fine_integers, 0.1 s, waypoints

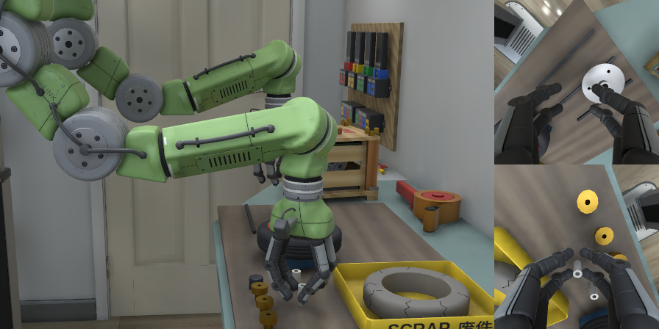R 455 -220 46, 0 1 -100, -86 51 1, 8, tips 19 -11 147, 18 13 147, -18 16 146, -18 -13 147. L 488 227 117, 0 0 -100, 72 69 0, 45, tips 19 30 147, 18 -31 147, -18 -30 146, -18 30 146. Base. Camera 275 -1089 442, 11 97 -22, 99 -11 1
45484,-21956,4588,-15496,27279,139,817,1853,-1141,14662,1842,1276,14654,-1842,1554,14644,-1842,-1322,14665,48836,22673,11732,12274,28900,6,4451,1869,2988,14656,1842,-3063,14685,-1842,-2966,14634,-1842,2959,14627,0,0,0

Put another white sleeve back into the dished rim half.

45460,-21952,4582,-15504,27311,30,0,1853,-483,14662,1842,630,14656,-1842,1620,14668,-1842,-1257,14592,48817,22693,11736,12273,28897,-16,4447,1869,2971,14654,1842,-3080,14680,-1842,-2977,14628,-1842,2905,14622,-3,-3,0
